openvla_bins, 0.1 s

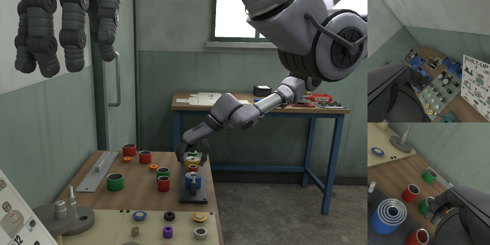R 29 134 1050, -7 95 30, -99 -5 -9, 45, tips 15 17 124, 23 77 125, 5 77 126, -11 40 66, -27 38 59. L -97 -64 289, -2 96 27, 22 -26 94, 96, tips 15 12 123, 26 -105 124, 5 -106 125, -16 -106 122, -40 -102 103. Base. Camera 484, 2 -96 -27

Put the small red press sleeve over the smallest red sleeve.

117 126 119 128 128 128 132 128 128 128 128 128 128 128 128 128 128 128 128 128 128 128 128 128 128 128 128 128 255 128 128 128 128 128 128 128 128 128 128 128 128 128 128 128 128 128 128
